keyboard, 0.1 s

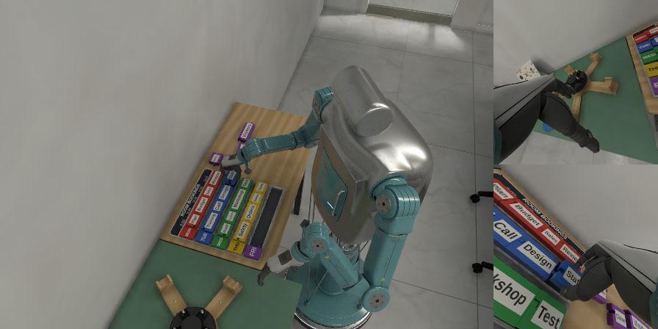R -92 1396 1175, 0 100 0, -94 0 33, 29, tips 16 16 125, 15 76 125, 7 45 63. L 81 1223 615, 0 100 0, 96 0 29, 96, tips 15 12 123, 21 -106 124, 4 -106 125. Base. Camera 1450, -1 75 66, 100 2 0

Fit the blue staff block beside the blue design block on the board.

R> a1 f1 s1 i1 q1 x16
